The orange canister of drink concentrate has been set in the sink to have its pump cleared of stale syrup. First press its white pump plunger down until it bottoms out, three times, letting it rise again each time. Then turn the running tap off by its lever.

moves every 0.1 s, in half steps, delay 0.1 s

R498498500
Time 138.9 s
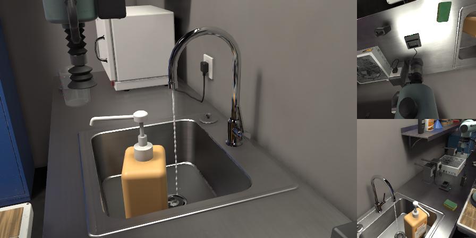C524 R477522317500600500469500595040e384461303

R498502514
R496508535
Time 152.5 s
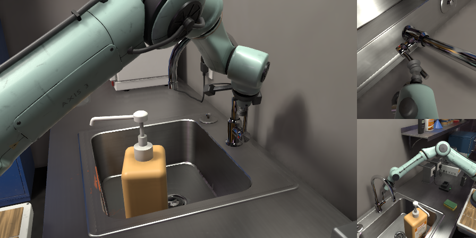C524 R540590461506581558488443581040e491507361

hold
hold
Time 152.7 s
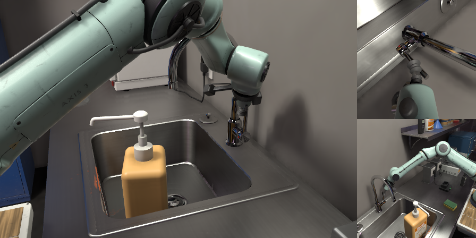C524 R540590461507581558488443581040e491507361

hold
R501490494
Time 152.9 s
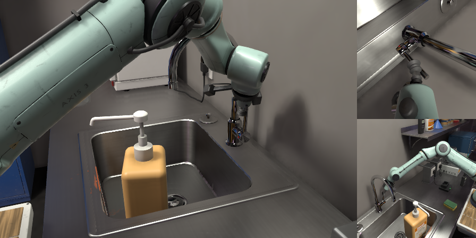C524 R540590461507581558488443581040e491507361

R486484488
R465476478
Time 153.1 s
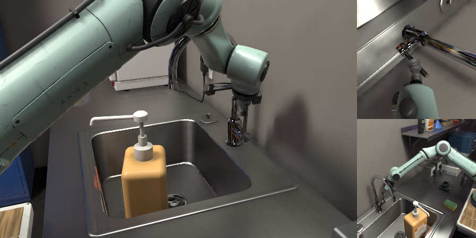C524 R539588460507581559488443581040e490505360

R450464470
R449448464
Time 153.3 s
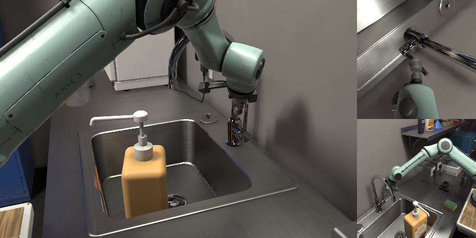C524 R536586458507581559488442581040e488502359

R455434461e470440455
R465424462
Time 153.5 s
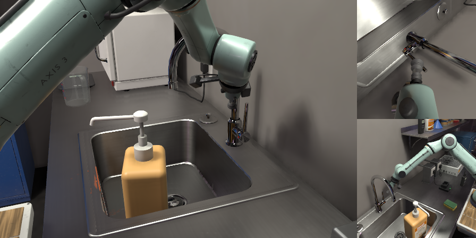C524 R529578452507581559488442581040e483492353

R473422463
R478428468
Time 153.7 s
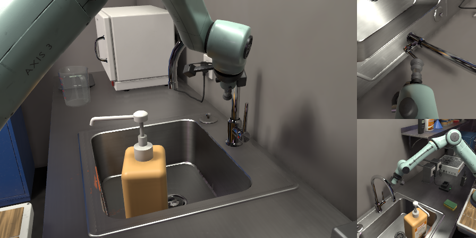C524 R526569448507581559488442581040e479486347

R485436474
R490452481
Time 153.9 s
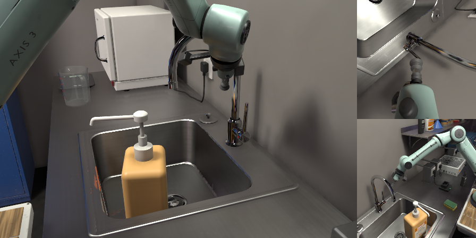C524 R525562445507581559488442581040e476481344

R492468487
R495482495
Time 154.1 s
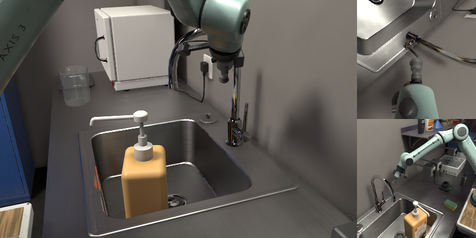C524 R524559444507581559488442581040e475480342

R498492496
hold
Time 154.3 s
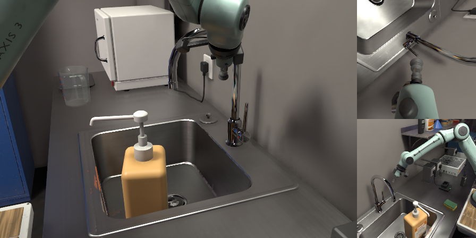C524 R524558444507581558488443581040e475479342

hold
hold
